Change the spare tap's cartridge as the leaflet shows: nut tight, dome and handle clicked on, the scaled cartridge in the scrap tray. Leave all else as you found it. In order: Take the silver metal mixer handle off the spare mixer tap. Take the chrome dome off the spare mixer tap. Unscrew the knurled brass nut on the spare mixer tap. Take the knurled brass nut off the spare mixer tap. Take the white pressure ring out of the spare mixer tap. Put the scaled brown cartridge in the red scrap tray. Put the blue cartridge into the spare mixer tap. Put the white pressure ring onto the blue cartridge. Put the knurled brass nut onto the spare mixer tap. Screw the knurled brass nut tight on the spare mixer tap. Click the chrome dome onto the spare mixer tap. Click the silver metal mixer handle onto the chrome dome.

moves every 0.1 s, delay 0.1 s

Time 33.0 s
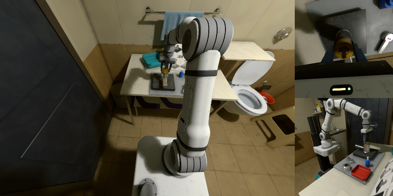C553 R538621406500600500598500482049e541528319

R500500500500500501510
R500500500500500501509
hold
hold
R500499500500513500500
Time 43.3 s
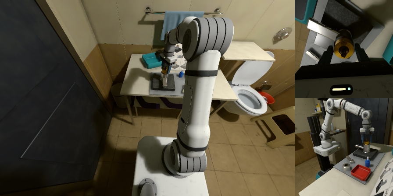C553 R538621406500600500458500591058e541528319

R500500500500556501500
R500500500500556500500
R500500500500556500500
R500500499500556500500
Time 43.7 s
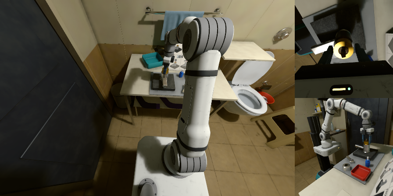C553 R538621406500600500539500592058e541528319

R501499499500556500500
R500499500499556500500
R500500500500544500500
R500500500500522500500
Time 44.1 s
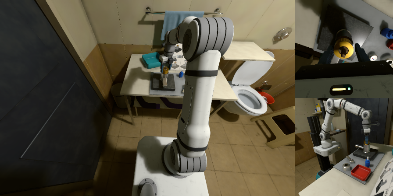C553 R538621406500600500594500534058e541528319

hold
hold
R500500500500500500460
R500500500500500500460
R500500500500500500460
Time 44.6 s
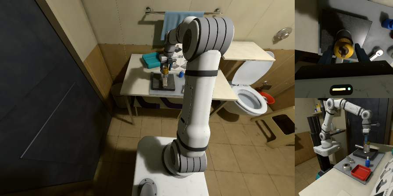C553 R538621406500600500597500524058e541528319

R501500500500500500460
R501500500500500500490
R501500500500500500490
R501500500500487500490
R501500500500465500500
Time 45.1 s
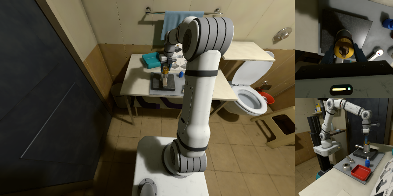C553 R538621406500600500597500524049e541528319

R501500500501450500500
R501500500501445500500
R501499500501444500500
R501499500501443499500
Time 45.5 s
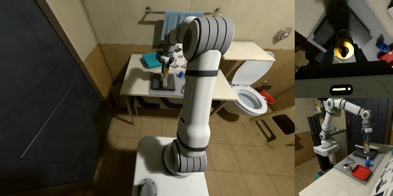C553 R538621405500600500564500577049e541528319

R501499500501443499500
R501499500501444499500
R501499500501444500500
R501499500501444500500
